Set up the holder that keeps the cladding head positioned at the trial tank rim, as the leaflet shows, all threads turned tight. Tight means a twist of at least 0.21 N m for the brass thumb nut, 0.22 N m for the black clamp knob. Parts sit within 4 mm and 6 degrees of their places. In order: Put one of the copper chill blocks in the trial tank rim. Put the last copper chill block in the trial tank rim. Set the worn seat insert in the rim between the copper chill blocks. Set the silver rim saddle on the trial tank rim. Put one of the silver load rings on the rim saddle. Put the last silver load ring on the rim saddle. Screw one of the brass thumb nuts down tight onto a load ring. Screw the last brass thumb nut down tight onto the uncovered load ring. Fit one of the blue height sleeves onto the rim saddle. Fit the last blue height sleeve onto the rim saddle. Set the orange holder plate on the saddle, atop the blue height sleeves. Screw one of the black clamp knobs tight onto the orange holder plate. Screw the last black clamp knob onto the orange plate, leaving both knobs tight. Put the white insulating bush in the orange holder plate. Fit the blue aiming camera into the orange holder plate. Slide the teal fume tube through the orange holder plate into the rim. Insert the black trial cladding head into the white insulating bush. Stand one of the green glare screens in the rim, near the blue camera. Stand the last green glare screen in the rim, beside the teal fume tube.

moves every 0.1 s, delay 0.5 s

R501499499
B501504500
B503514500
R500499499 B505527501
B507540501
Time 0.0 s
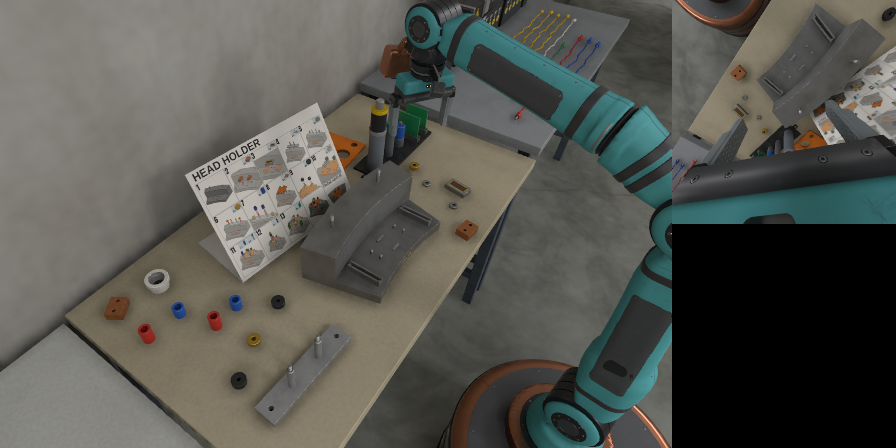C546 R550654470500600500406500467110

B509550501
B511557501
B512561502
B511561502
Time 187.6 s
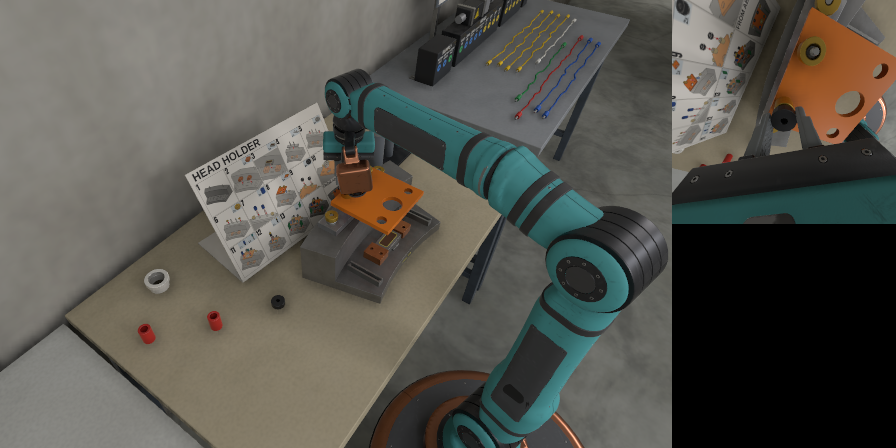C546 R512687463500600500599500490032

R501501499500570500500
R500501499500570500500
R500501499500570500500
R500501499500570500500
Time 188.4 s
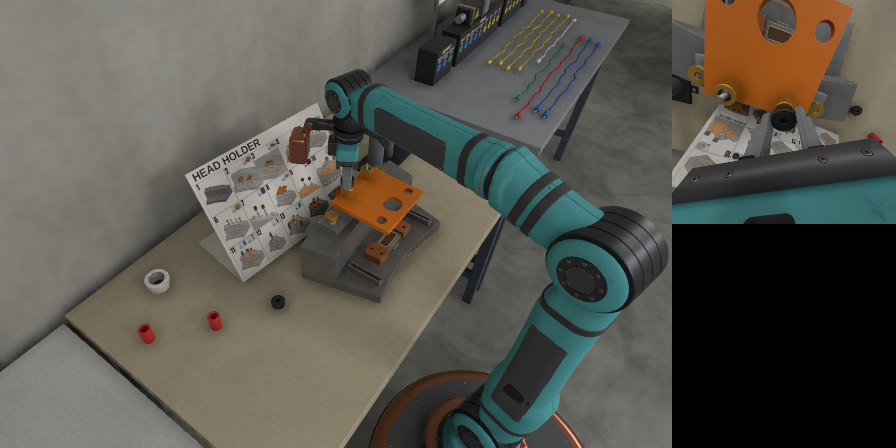C546 R512687463500600500480500402032

R500501499500570501500
R500501499500570501500
R500501499500570501500
R500501499500570501500
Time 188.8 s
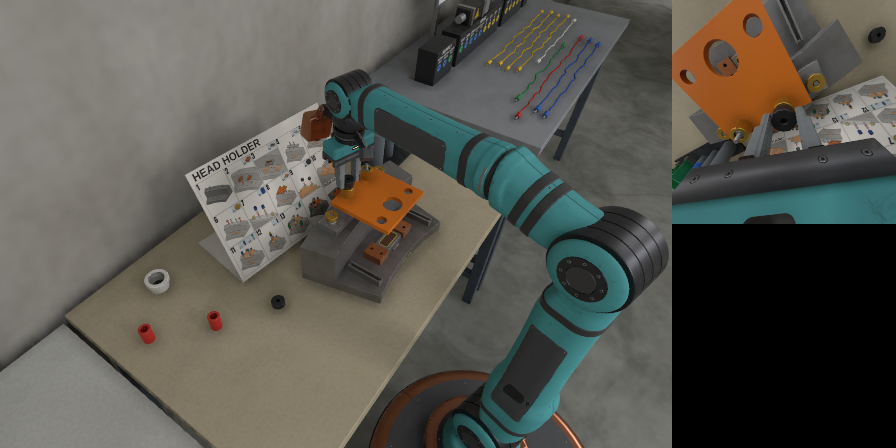C546 R512687463500600500414500449032

R500501499500570501500
R500501499500570501500
R500501499500570501500
R500501499500570501500
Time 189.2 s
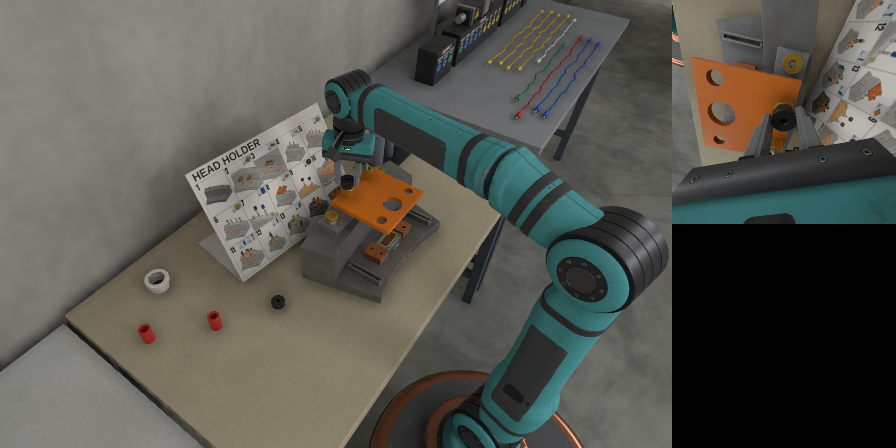C546 R512687463500600500404500529032

R500501500500570501500
R500501500500570501500
R500501500500566501500
R500501500500547501500
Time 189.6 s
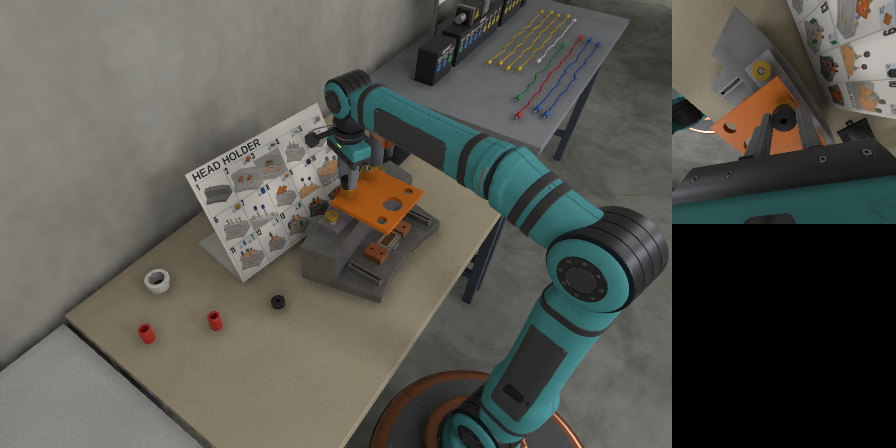C546 R512687463500600500457500591032

hold
hold
hold
hold
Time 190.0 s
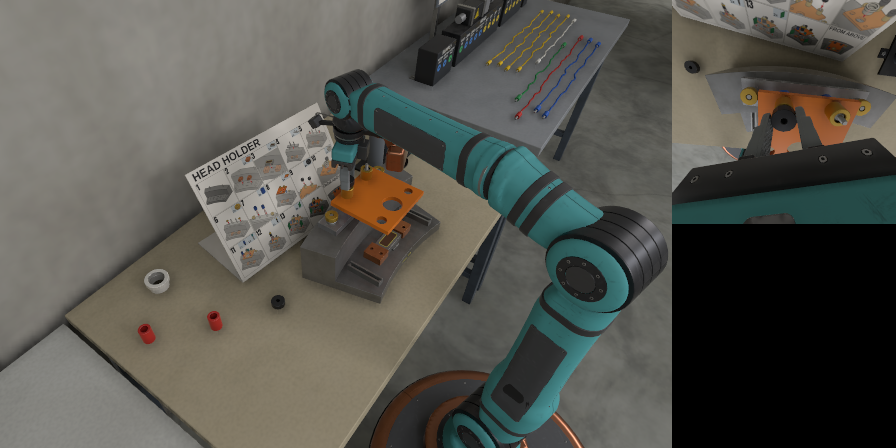C546 R512687463500600500538500592032

R500501500501501500511
hold
hold
R501499499500500501500
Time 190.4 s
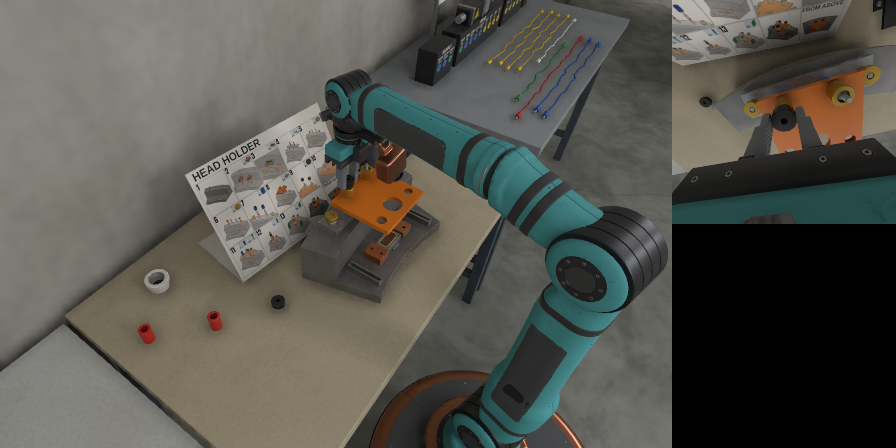C546 R512687463500600500564500577032

R501498498500496501500
R501498499500477500500
R501497499500456500500
R501497499500440500500
R501498499500434500500
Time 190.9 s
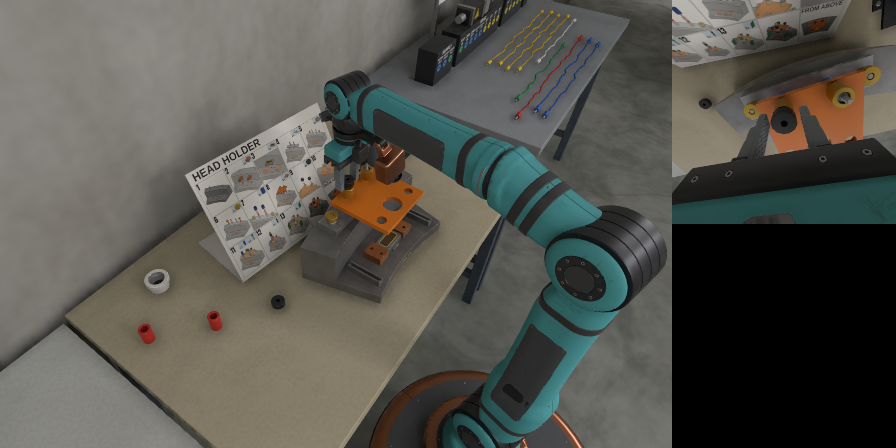C546 R512688463500600500565500576043

R501499499501433500500
R501499499501432500500
R501499499501432500500
R501499499501432500500
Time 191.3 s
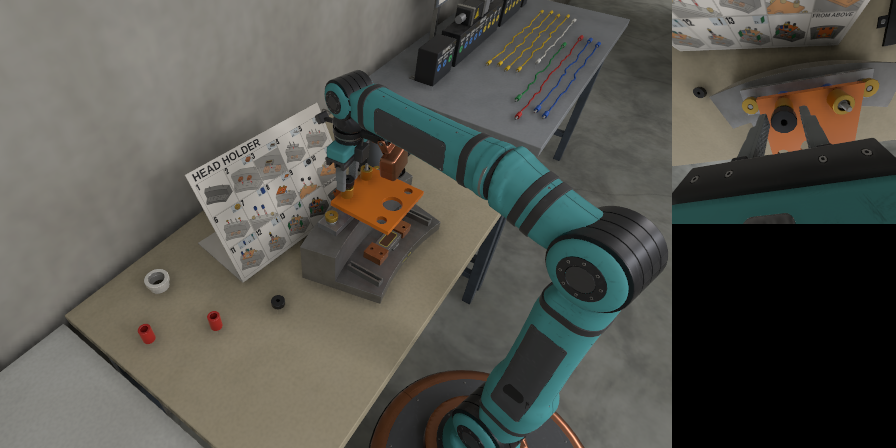C546 R512688463500600500546500589043

R500499499500433500500
R500499499500433500500
R501499499500433500500
R501499499501433501500
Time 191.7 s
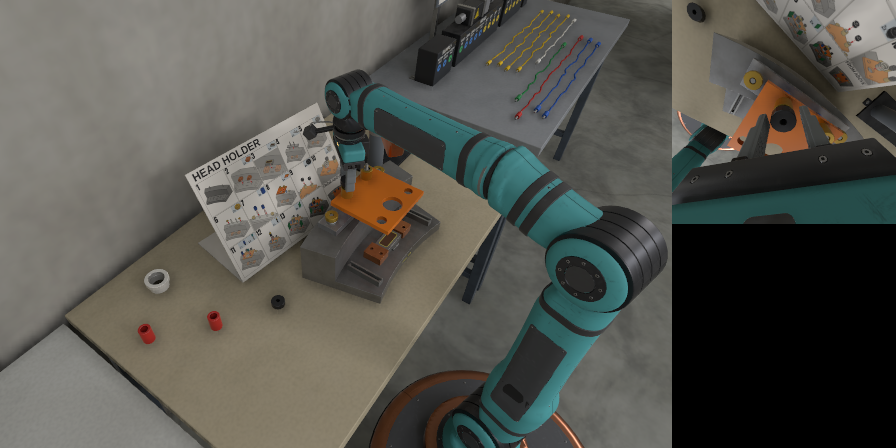C546 R512687463500600500469500595043

R501498499501433501500
R501498499500432501500
R501499500500432500500
R501499500500432500500
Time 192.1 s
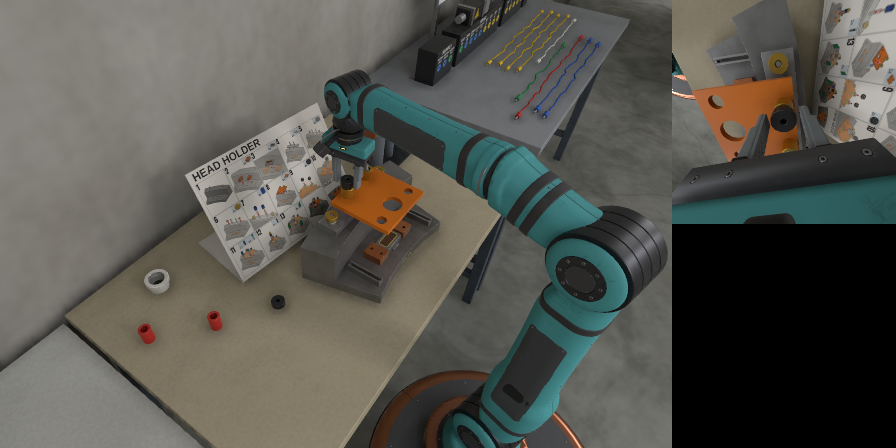C546 R512687463500600500409500543043

R501499499500433500500
R501499499500433500500
R501499499500433500500
R501499500500433500500
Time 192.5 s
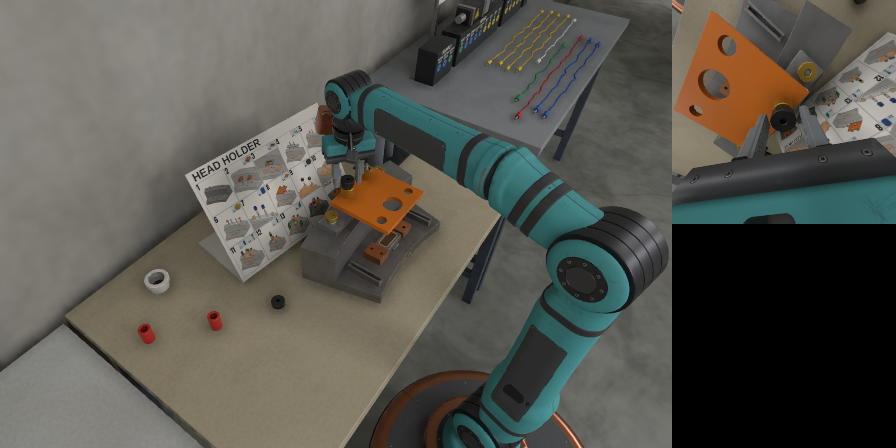C546 R512687462500600500407500464043

R501499499500433500500
R501499499500432500500
R501499499500432500500
R501499500500432500500
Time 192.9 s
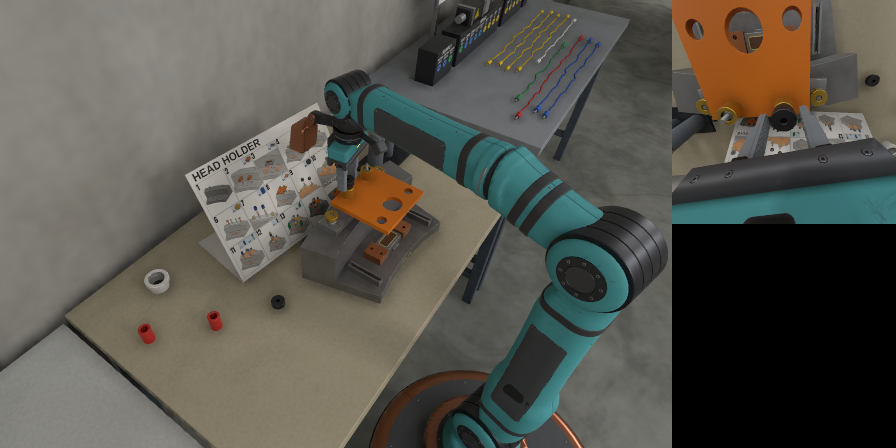C546 R512687463500600500462500407043

R500499500500433500500
R500499499500433500500
R500498499500433500500
R501498499500440500500
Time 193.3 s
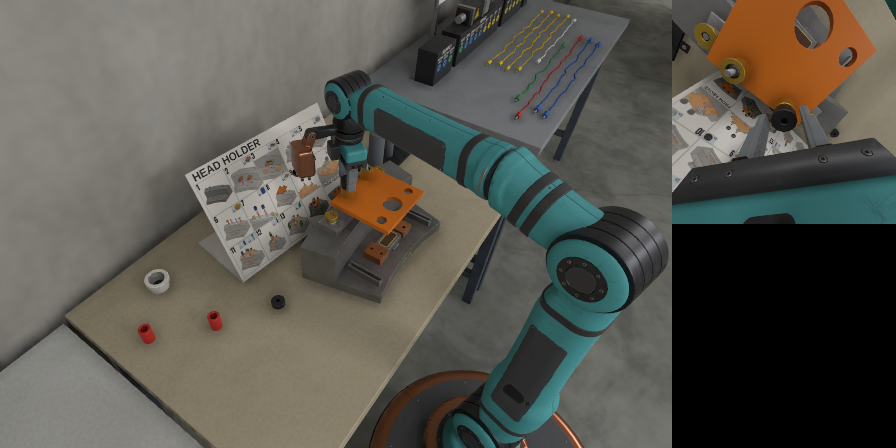C546 R512687463500600500541500409043

R501499499500451500500
R501499499500468499500
hold
hold
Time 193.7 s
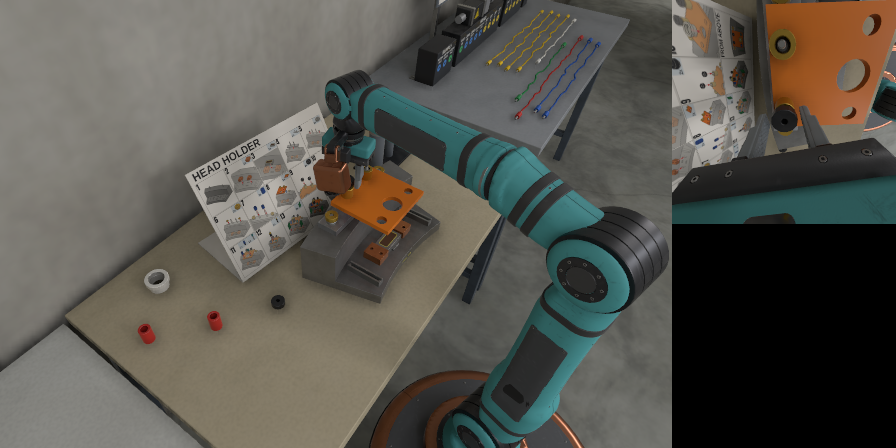C546 R512688463499600500595501468043

R501499500500499500500
hold
hold
hold
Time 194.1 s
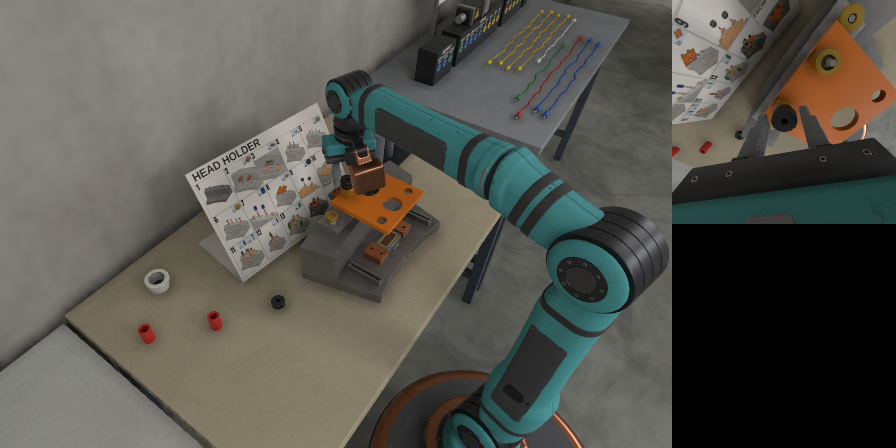C546 R512687463499600500596501529043

hold
R501499499500500500460
R501499499500500500460
R501499499500500500467
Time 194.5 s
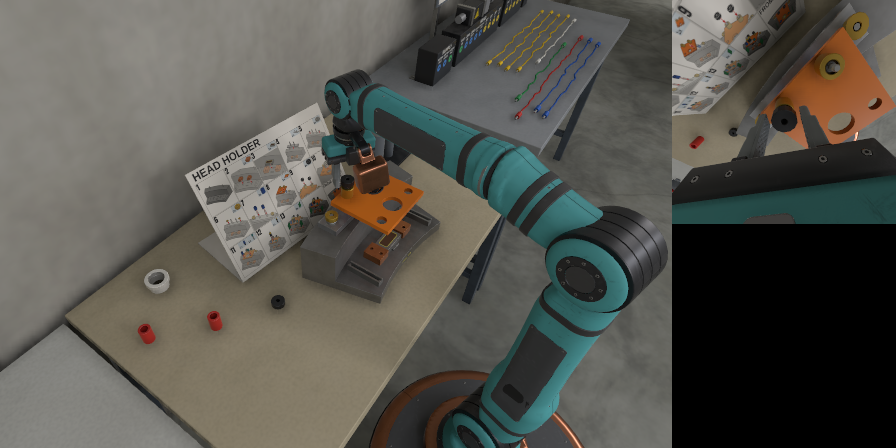C546 R512687463500600500594500534043

hold
R501499499500504500500
R501499499500523500500
R500499499500545500500
R500499499500560500500
